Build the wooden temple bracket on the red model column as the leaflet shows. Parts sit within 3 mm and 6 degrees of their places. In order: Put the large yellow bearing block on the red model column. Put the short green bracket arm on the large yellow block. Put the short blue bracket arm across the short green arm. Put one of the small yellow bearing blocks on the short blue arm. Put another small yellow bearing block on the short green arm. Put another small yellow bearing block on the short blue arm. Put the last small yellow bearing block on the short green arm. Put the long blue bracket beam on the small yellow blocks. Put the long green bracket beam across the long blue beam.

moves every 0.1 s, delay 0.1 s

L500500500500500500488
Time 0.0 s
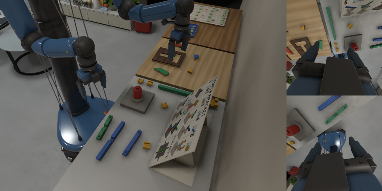C546 R448662410500600500429500429094e380622449 L545644460500600500429500429094e482608504

R497496494498500497500 L495498504498500497500
R493490486496500493500 L486494510494500493500
R488484477495500491500 L475492517492500490500
R484478470494500490500 L467491523492500489500
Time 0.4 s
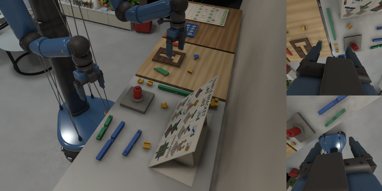C546 R446659406507600496429502429094e378622449 L541642463507600494429501429082e477612508

R483477468494500490500 L465490525493500490500
R484479469494500491500 L468487524494500492500
R488482474494500491500 L475487519495500493500
R492486480494500491500 L483489514495500493500
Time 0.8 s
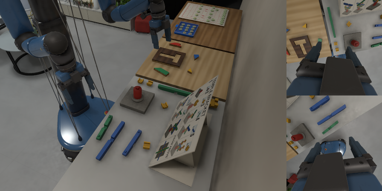C546 R439649392522597488430507429094e373623450 L526637473522596484430505429082e459621521

R496492487495500493500 L490493508496500495500
R498497495 L496497503
hold
hold
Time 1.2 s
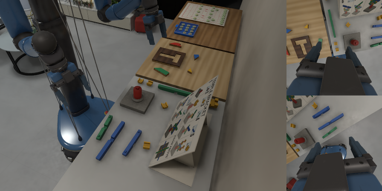C546 R437646387530594483431509428094e370623451 L522634476528594480430506429082e451622526

hold
hold
hold
B504498498
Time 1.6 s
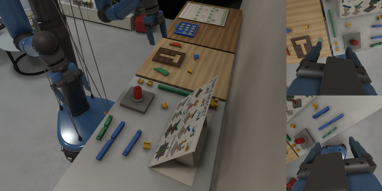C546 R438646387530594483431509428094e370623451 L522634476528594480430506429082e451622526

B510495495
B517492491
B523489488
B528486486
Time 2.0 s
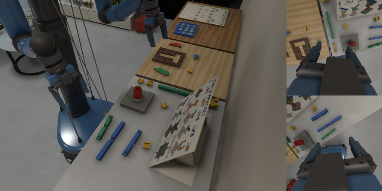C546 R437646382530594482429509430094e371623447 L523634469528594479429505430082e453622521

B531484485
L500500499 B533483483
B534482482
B534482482
